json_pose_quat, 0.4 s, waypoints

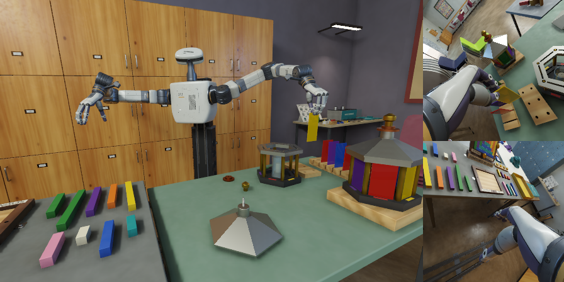R 601 -270 283, 0 0 -100, 100 0 0, 96, tips 15 -12 123, 21 106 124, 4 106 125, -13 107 122, -28 104 102. L 261 728 288, 2 3 -100, -77 -63 -3, 0, tips 15 -38 124, 23 -53 125, 7 -52 126, -10 -42 57, -22 -41 51. Base. Camera 1306 611 368, -91 -35 -21, -35 93 -4
{"right": {"position": [0.601, -0.270, 0.283], "rotation": [0.000, 0.707, 0.707, 0.000], "gripper": 0.096, "thumb": [0.015, -0.012, 0.123], "index": [0.021, 0.106, 0.124], "middle": [0.004, 0.106, 0.125], "ring": [-0.013, 0.107, 0.122], "little": [-0.028, 0.104, 0.102]}, "left": {"position": [0.261, 0.728, 0.288], "rotation": [0.017, -0.903, 0.429, -0.003], "gripper": 0.000, "thumb": [0.015, -0.038, 0.124], "index": [0.023, -0.053, 0.125], "middle": [0.007, -0.052, 0.126], "ring": [-0.010, -0.042, 0.057], "little": [-0.022, -0.041, 0.051]}, "base": [0.000, 0.000, 0.000]}

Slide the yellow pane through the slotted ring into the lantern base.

{"right": {"position": [0.601, -0.271, 0.283]}, "left": {"position": [0.352, 0.680, 0.303], "rotation": [0.028, -0.916, 0.401, -0.012], "thumb": [0.016, -0.053, 0.119], "index": [0.022, -0.046, 0.123], "middle": [0.006, -0.044, 0.122], "ring": [-0.011, -0.042, 0.056], "little": [-0.021, -0.041, 0.052]}}
